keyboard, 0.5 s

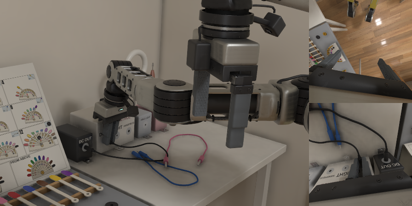R -106 507 1220, -14 98 12, -63 0 -77, 11. L 96 216 601, 0 100 0, 28 0 -96, 110. Base. Camera 555, 1 31 95, 100 -5 0

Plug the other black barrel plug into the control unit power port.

R> d5 s4 x11
